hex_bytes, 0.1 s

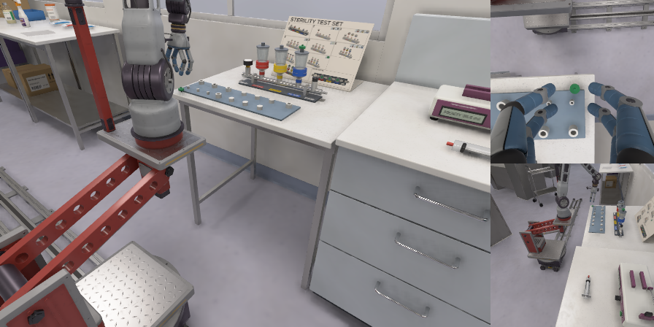R -282 357 1263, -8 99 -11, -79 0 61, 49, tips 18 -33 147, 18 33 147, -18 33 147, -18 -32 146. Base. Camera 1316, 0 55 83, 100 0 0

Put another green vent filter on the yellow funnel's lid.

8008008008008008009B8800800800800800800800800800800800800800800800
